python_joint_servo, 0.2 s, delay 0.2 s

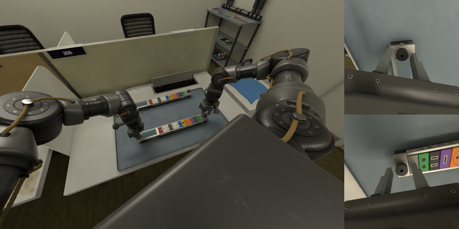R joints 82 77 -110 111 -64 -12 136, 356 -505 66, 0 0 -100, 24 97 0, 40. L joints 90 -16 -122 73 -59 9 -123, 482 -71 68, 0 0 -100, 82 -57 0, 40. Torso joints 738. Base. Head -36 53. Camera 110 -44 686, 49 -36 -80, -59 -81 0
right.servo_j([1.424, 1.338, -1.918, 1.943, -1.121, -0.201, 2.381])
right.gripper.move(0.040)
left.servo_j([1.569, -0.285, -2.135, 1.271, -1.031, 0.155, -2.143])
left.gripper.move(0.040)
torso.move(0.738)
base.move(0.000, 0.000, 0.000)
head.move(-0.631, 0.922)

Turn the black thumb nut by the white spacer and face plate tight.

right.servo_j([1.558, 1.395, -1.818, 2.046, -1.340, -0.116, 2.456])
left.servo_j([1.699, -0.252, -2.044, 1.377, -1.099, 0.214, -2.092])
